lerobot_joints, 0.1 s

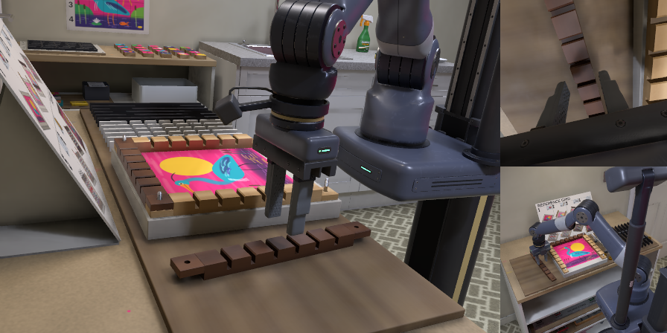R joints -40 53 63 0 64 30, 487 363 70, 0 -1 -100, 18 -98 1, 40. Torso joints 534. Base. Camera 740 858 329, -35 -87 -34, -94 34 9
{"j1.pos": -40.4, "j2.pos": 53.2, "j3.pos": 63.4, "j4.pos": -0.2, "j5.pos": 63.9, "j6.pos": 30.2, "grip.pos": 37, "t1.pos": 533.5, "forward.pos": 0.0, "left.pos": 0.0, "turn_left.pos": 0.0}

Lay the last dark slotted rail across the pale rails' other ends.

{"j1.pos": -40.4, "j2.pos": 53.6, "j3.pos": 63.5, "j4.pos": -0.2, "j5.pos": 63.3, "j6.pos": 30.2, "grip.pos": 36, "t1.pos": 533.5, "forward.pos": 0.1, "left.pos": 0.0, "turn_left.pos": 0.0}
